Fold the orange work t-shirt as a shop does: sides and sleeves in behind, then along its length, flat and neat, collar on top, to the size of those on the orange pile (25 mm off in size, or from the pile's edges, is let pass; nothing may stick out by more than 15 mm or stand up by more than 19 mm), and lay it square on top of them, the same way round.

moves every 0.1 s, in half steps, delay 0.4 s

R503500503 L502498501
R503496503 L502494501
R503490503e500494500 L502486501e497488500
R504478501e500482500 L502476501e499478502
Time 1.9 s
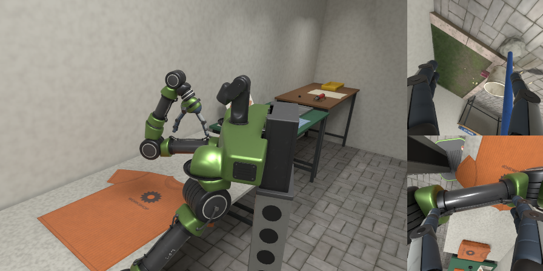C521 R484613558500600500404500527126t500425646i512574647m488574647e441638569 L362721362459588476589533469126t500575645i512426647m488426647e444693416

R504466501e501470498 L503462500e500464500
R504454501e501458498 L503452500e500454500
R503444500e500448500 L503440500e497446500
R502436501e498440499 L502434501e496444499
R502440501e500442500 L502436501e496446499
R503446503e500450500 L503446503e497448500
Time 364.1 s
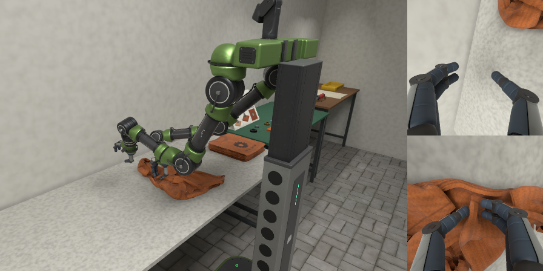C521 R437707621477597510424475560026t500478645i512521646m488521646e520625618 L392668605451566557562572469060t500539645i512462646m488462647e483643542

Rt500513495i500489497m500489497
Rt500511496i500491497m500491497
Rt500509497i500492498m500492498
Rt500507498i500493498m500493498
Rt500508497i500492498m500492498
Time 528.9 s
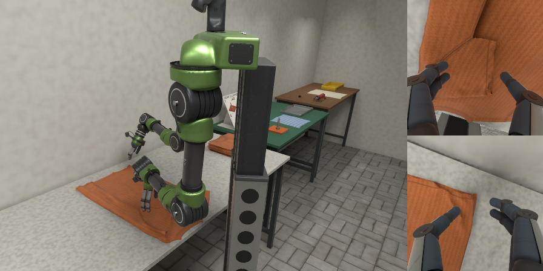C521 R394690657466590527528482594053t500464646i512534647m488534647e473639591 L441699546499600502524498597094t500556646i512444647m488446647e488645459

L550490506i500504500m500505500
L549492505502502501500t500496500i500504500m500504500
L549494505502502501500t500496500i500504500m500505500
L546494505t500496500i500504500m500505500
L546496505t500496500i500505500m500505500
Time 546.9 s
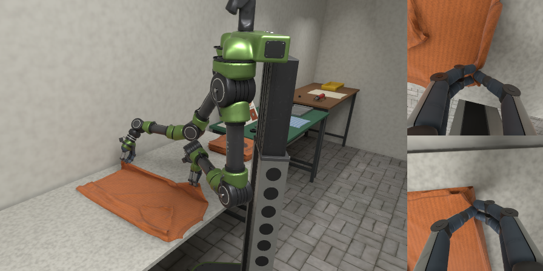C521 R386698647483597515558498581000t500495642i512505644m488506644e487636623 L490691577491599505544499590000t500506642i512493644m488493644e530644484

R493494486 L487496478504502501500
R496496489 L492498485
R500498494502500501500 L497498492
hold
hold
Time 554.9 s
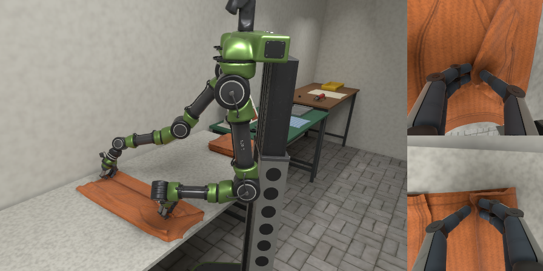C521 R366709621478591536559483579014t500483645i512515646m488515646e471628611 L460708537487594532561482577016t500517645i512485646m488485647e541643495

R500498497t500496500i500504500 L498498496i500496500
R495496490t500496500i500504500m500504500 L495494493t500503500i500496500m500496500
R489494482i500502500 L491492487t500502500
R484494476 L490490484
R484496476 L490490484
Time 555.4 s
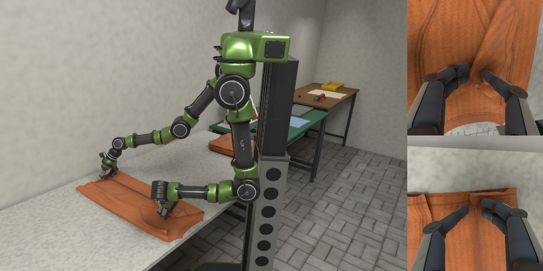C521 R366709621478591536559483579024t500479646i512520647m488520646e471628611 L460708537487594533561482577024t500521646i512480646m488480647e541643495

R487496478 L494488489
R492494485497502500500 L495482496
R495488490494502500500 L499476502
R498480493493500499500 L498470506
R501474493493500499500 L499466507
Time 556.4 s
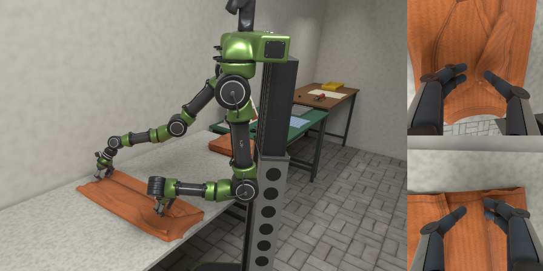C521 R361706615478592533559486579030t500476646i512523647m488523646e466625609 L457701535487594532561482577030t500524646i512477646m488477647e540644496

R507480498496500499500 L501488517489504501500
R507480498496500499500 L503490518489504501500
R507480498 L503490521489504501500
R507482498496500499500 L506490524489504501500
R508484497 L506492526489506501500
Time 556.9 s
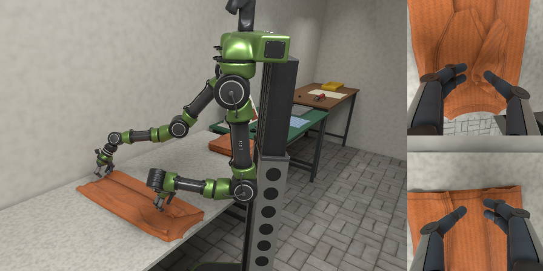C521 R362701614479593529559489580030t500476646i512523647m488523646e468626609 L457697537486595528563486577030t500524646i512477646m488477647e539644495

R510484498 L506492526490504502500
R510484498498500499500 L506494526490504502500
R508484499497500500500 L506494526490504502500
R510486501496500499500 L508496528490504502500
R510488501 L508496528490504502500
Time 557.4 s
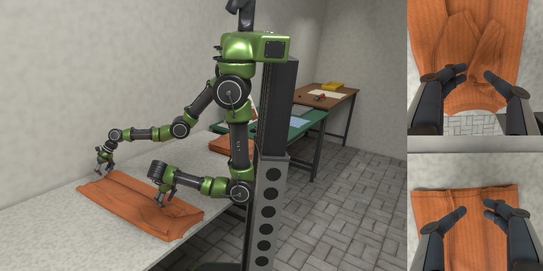C521 R363697614480594526559490580030t500476646i512523647m488523646e471628610 L457695543487597520566494575030t500524646i512477646m488477647e536644493

R511488502 L509498526492504501500
R510490504498500499500 L509498526492504501500
R509492502 L507498522
hold
hold
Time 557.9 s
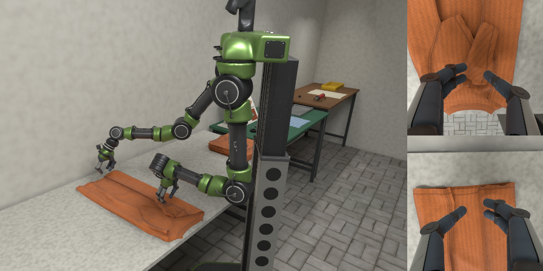C521 R365695614480595524559492580030t500476646i512523647m488523646e472629610 L458694548486598514567499574030t500524646i512477646m488477647e534645492

R503496500
hold
hold
L505500507497502500500t500499500m500501500
L511502515496504499500
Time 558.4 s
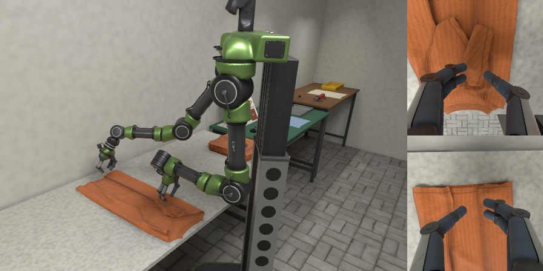C521 R366694614481595524559492580030t500476646i512523647m488523646e473630610 L459694551486598511568502573030t500524646i512477646m488477647e532645492

L516504524494506498500t500496499i500503499m500503499
L519506530493508496500t500497500i500503500m500503500
L518508534490508496500t500495498i500503499m500503499
L520510535490510496500t500489496i500508498m500508498
L520514535490510496500t500499500i500501500m500501500
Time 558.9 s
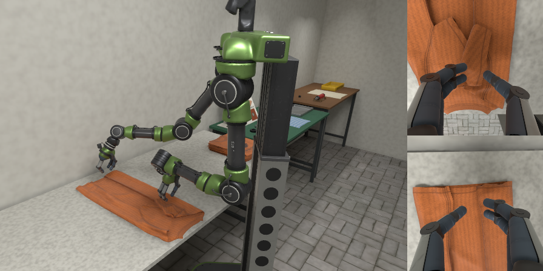C521 R366694614481595524559492580030t500476646i512523647m488523646e473630610 L460694552486599509569503572029t500523646i512477646m488478647e531645492

L521518534490510496500t500494499i500505499m500506499
L519522530488512495500t500503503i500500502m500500502
L517524526488512495500t500497500i500503500m500503500
L513524522488512495500t500488495i500510497m500510497
L511526518491510495500t500499500i500501500m500502500
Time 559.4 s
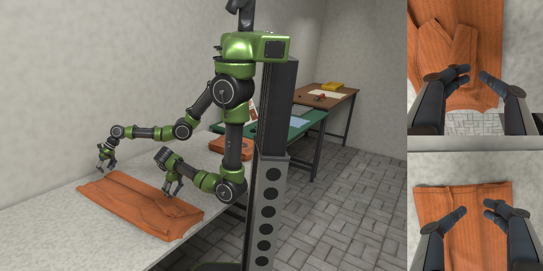C521 R366694614481595524559492580030t500476646i512523647m488523646e473630610 L464697559489599503574506567015t500516643i512483645m488483645e527645494

L508528512493508496500t500493497i500506498m500506498
L508530507t500507503i500496502m500495502
L507530504t500506503i500497502
L506530502
L504528501
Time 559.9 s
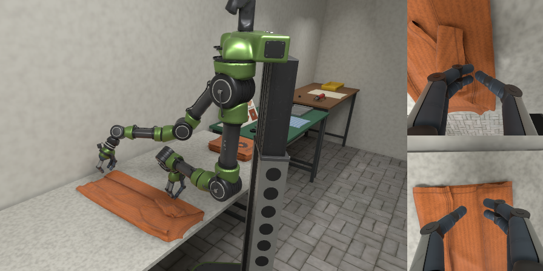C521 R366694614481595524559492580030t500476646i512523647m488523646e473630610 L467702564493600496579508560003t500510643i512489645m488490645e521646498

L503524500
L502516501
hold
hold
hold
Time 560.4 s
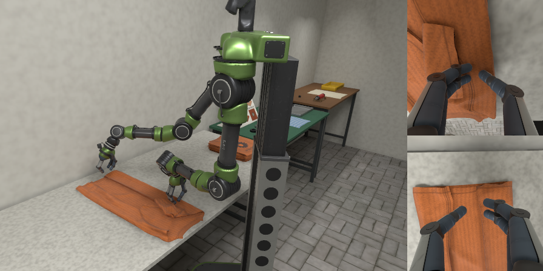C521 R366694614481595524559492580030t500476646i512523647m488523646e473630610 L468708565493600494580509559012t500515646i512486647m488486646e520646499

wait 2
L498500496504498498500t500504500i500497500m500497500
L495498496505498497500t500506500i500496500m500496500
L494498495505498497500t500508500i500495500m500495500
L494500495503500497500t500507500i500496500
L495500493503500497500t500508500i500495500m500495500
L495500493t500507500i500495500m500495500
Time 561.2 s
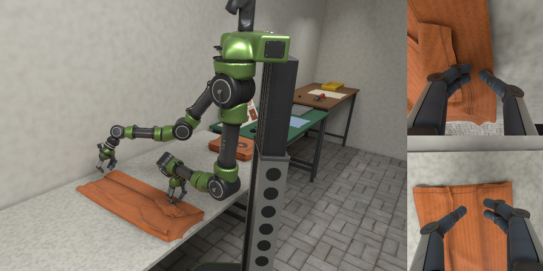C521 R366694614481595524559492580030t500476646i512523647m488523646e473630610 L468710565494600495580508559013t500516645i512485647m488485646e520646499

L497500495t500507500i500495500m500495500
L495500496t500507500i500494500m500494500
L494498495t500506500i500495500
L495498493501500498500t500507500i500494500m500494500
L495500493m500495500
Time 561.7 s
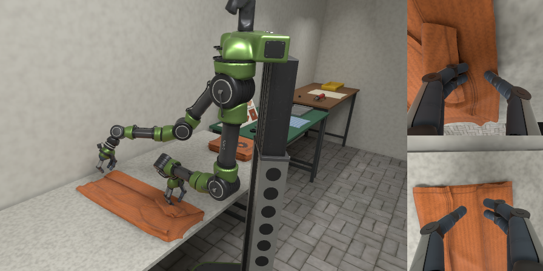C521 R366694614481595524559492580030t500476646i512523647m488523646e473630610 L466710564496600498580504560031t500526645i512479647m488479646e520646499

L495500493t500507500i500494500m500493500
L495500496
L497500495t500506500i500494500m500493501
L497500495i500496500
L495498493t500505500i500495500m500492500
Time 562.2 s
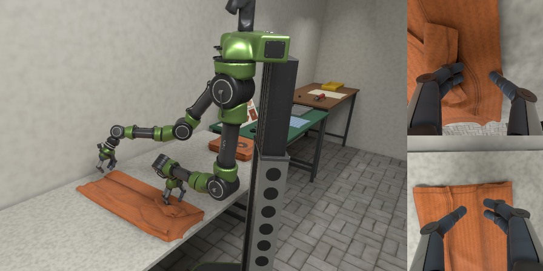C521 R366694614481595524559492580030t500476646i512523647m488523646e473630610 L465710563497600498580503560047t500535645i512471647m488472646e519645500

L495498493i500496500m500493500
L494498495499500502500t500506500i500494500m500490500
L495498496t500504500m500492500
L495498496t500506500i500494500m500491499
L497498495t500501500i500496500m500493499
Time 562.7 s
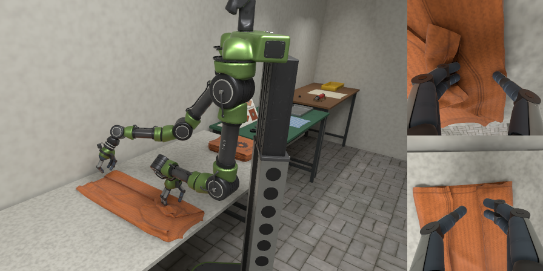C521 R366694614481595524559492580030t500476646i512523647m488523646e473630610 L463710562497600498580503560060t500542645i512465647m488464647e519645500

L495498493499500502500t500501500i500495500m500492499
hold
L495498496t500503500i500495500m500494500
L495498496i500496500
L494500495t500504500i500495500m500495500
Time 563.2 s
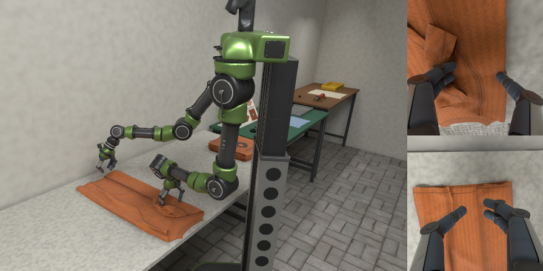C521 R366694614481595524559492580030t500476646i512523647m488523646e473630610 L462710561497600498580504560075t500548645i512457647m488453646e519645500

L495500493t500504500i500496500
L495500493t500504500i500495500m500498500
L495498493t500504500i500495500
L494498495t500504501i500495500
L495498496t500504501i500495500m500498501
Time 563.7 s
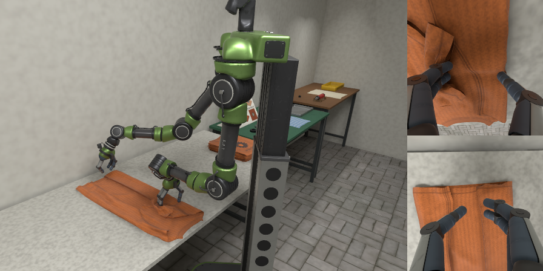C521 R366694614481595524559492580030t500476646i512523647m488523646e473630610 L461710560496600497580505560084t500550645i512452647m488447646e518645500

L495498496t500504500
L497500495t500504500i500496500m500496501
L495500493t500505500i500495500m500496500
L495500493t500505500i500495500m500496500
L494498495t500505500i500495500m500496500
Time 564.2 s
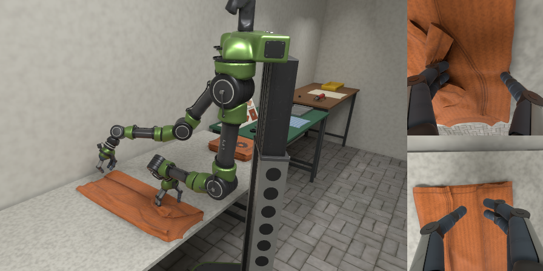C521 R366694614481595524559492580030t500476646i512523647m488523646e473630610 L459709559496600497580505560095t500557646i512445647m488444646e518645500

L494498495t500505500i500495500m500495500
L495498496t500506499i500495499m500495499
L497500495i500496500m500496500
L497500495t500504500i500495500m500495500
L495500493t500503500i500496500m500496500
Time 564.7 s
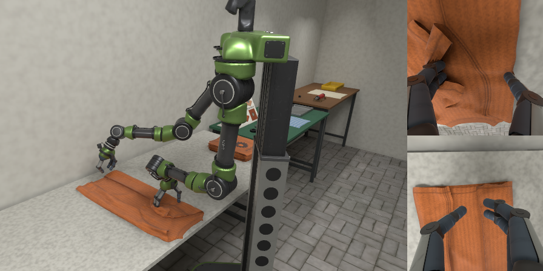C521 R366694614481595524559492580030t500476646i512523647m488523646e473630610 L458710558496600497580505560108t500563646i512438647m488438647e517645501

L495498493501500498500t500503500i500497500m500496500
L495498493t500504500i500496500m500496500
L497500495
L498500496
hold
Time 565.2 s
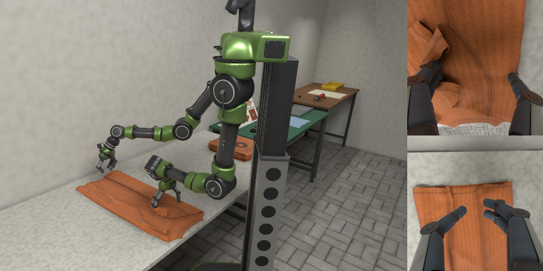C521 R366694614481595524559492580030t500476646i512523647m488523646e473630610 L457709557496600497580505560123t500570645i512431647m488431647e517645501

hold
hold
hold
hold
hold
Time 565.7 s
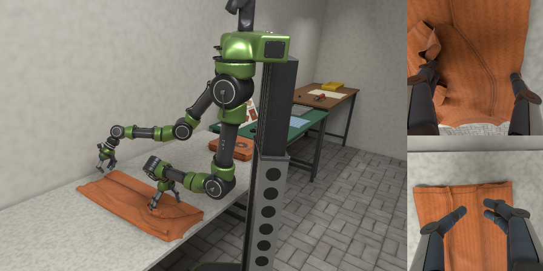C521 R366694614481595524559492580030t500476646i512523647m488523646e473630610 L456709556497600498580504560126t500575645i512427647m488427647e516645501

hold
L498498499500498500500
L496496499501496498500
L493494499503492497500
L494492498503492497500
L494492498503492497500
L495494496504492498500
L497494495504490498500
L498496493504490498500
L501496493504490498500
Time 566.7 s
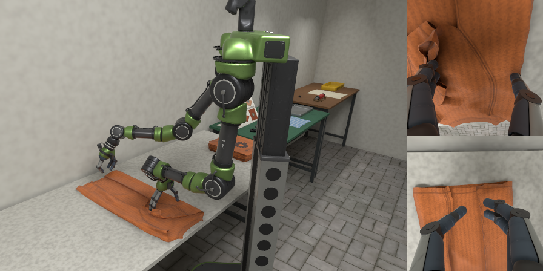C521 R366694614481595524559492580030t500476646i512523647m488523646e473630610 L455709556499600499578502563126t500575645i512427647m488427647e516645501

L502496491504490501500
L505496491504488501500
L506496490504488501500
L508498488504488501500
L509498487504488501500
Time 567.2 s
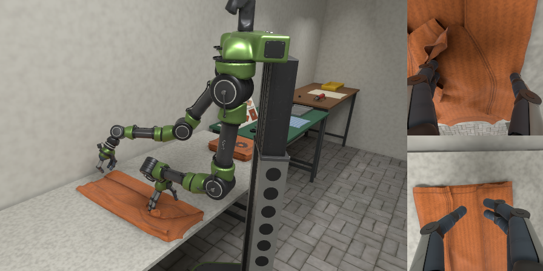C521 R366694614481595524559492580030t500476646i512523647m488523646e473630610 L454708555500600502573499568126t500575645i512427647m488427647e516645501

L507498485504488501500
L506496484504488501500
L506498481504488501500
L504498480504488501500
L501498474504488501500
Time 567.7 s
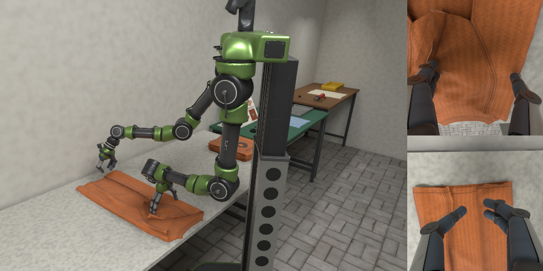C521 R366694614481595524559492580030t500476646i512523647m488523646e473630610 L455707553499600505567497574126t500575645i512427647m488427647e520646498

L499498470503488503500
L498498469502488501500
L495498469503488500500
L491498468503490500500
L486498467
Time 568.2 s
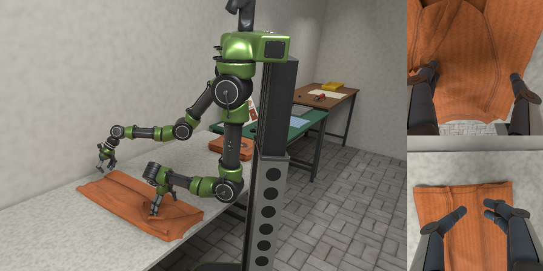C521 R366694614481595524559492580030t500476646i512523647m488523646e473630610 L455707549498600508560495580126t500575645i512427647m488427647e524646496

L483496467503496503500
L485496471503496503500
L490494478
L495492488502498501500
L497488495503502503500
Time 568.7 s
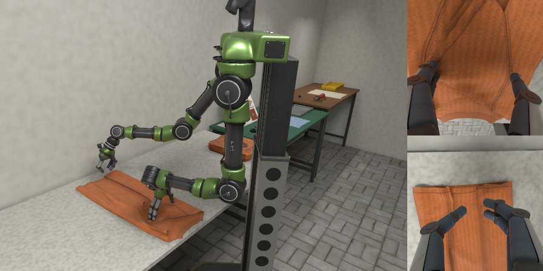C521 R366694614481595524559492580030t500476646i512523647m488523646e473630610 L453707542497599510554493584126t500575645i512427647m488427647e527645496

L498486499502504504500
L499480502502506504500
L499476504502506504500
L499472507502506504500
L499470507
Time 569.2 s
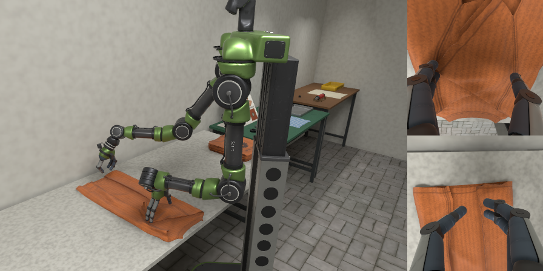C521 R366694614481595524559492580030t500476646i512523647m488523646e473630610 L451705539495599512554492584126t500575645i512427647m488427647e528645496

L499470507500504503500
L499472507502504504500
L500480506
L502488504502502501500
hold
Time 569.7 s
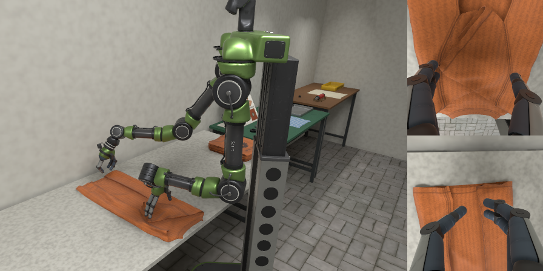C521 R366694614481595524559492580030t500476646i512523647m488523646e473630610 L450700540493599513557493582126t500575645i512427647m488427647e528645496

hold
hold
R503502497497500500500 L508502497498500499500
R504504493496500499500 L514502496
R505508491494498498500 L521504494496498499500
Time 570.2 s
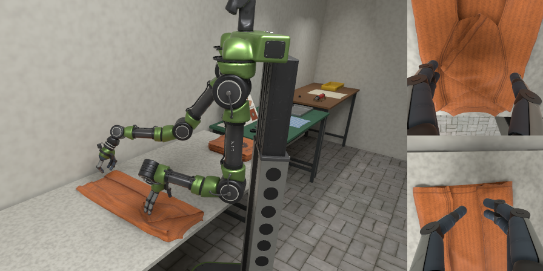C521 R366694614481595524559492580030t500476646i512523647m488523646e473630610 L450697541492599514559493581126t500575645i512427647m488427647e528645496

R505510488494498498500 L524506494494498498500
R506512487494500498500 L528508492494496498500
R505514485494500498500 L529510491494496498500
R506518484493500496500 L529512491493496496500
R506520484491498495500 L528514492493496496500
R506522487490498496500 L528516492493496496500
